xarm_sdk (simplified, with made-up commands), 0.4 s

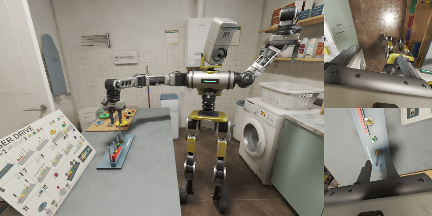R 507 -489 161, 3 1 -100, 27 -96 0, 35. L 229 332 465, 0 0 -100, 0 -100 0, 110. Base. Camera 1208 17 507, -90 -30 -32, -30 95 -3
right.set_servo_cartesian([507.1, -489.2, 161.3, 179.9, -1.7, 15.9])
right.set_gripper_position(272)
left.set_servo_cartesian([228.8, 332.4, 465.5, -180.0, -0.1, 0.1])
left.set_gripper_position(850)
base.move(0.0, 0.0, 0.0)

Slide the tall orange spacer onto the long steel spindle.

right.set_servo_cartesian([419.7, -532.2, 165.3, 180.1, -4.9, 15.9])
left.set_servo_cartesian([228.7, 332.3, 465.6, -180.0, -0.1, 0.1])
base.move(-0.1, 0.1, 0.0)
